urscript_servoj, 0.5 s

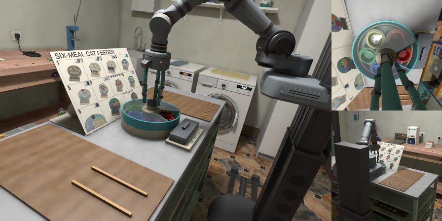R joints -51 27 50 85 -14 52 61, 556 301 121, 1 0 -100, -77 -64 -1, 54. Torso joints 880. Base. Camera 223 1006 409, 33 -86 -39, -91 -40 13
servoj([-0.8926, 0.4681, 0.8723, 1.4770, -0.2427, 0.9140, 1.0574])
rq_move(148)
set_torso([0.880])
set_base([0.000, 0.000, 0.0000])

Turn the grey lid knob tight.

servoj([-0.8624, 0.4208, 0.7073, 1.4563, -0.3108, 1.1370, 1.0060])
